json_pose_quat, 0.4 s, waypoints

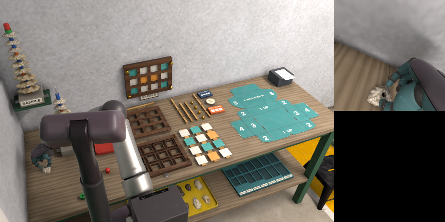R 561 340 32, 0 0 -100, 28 96 0, 15, tips 15 26 124, 16 67 125, 6 43 75, -10 40 66, -22 39 60. Base. Camera -525 163 1152, 71 -30 -64, -38 -92 1
{"arm": {"position": [0.561, 0.340, 0.032], "rotation": [0.001, -0.139, -0.990, -0.001], "gripper": 0.015, "thumb": [0.015, 0.026, 0.124], "index": [0.016, 0.067, 0.125], "middle": [0.006, 0.043, 0.075], "ring": [-0.010, 0.040, 0.066], "little": [-0.022, 0.039, 0.060]}, "base": [0.000, 0.000, 0.000]}

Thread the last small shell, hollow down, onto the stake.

{"arm": {"position": [0.563, 0.341, 0.022], "thumb": [0.015, 0.025, 0.124], "index": [0.015, 0.068, 0.125], "ring": [-0.011, 0.040, 0.066], "little": [-0.021, 0.040, 0.059]}}
